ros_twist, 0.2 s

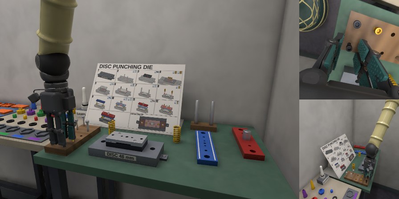R 534 -111 860, 0 -1 -100, 98 -21 0, 31. Base. Camera 21 -429 1114, 97 8 -24, 8 -100 0

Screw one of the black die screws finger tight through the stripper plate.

twist: {linear: {x: -0.003, y: -0.001, z: -0.014}, angular: {x: 0.01, y: -0.04, z: 0.00}}
gripper: {position: 0.031}
cmd_vel: {linear: {x: 0.000, y: 0.000}, angular: {z: 0.00}}
